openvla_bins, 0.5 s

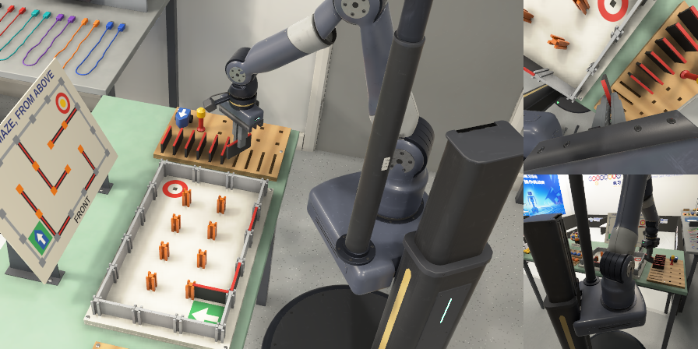R -56 -84 1632, -7 73 68, -68 -53 50, 5. Base. Camera 1168, 7 -73 -68

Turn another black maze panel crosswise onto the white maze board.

130 156 95 123 177 174 1 128 128 128
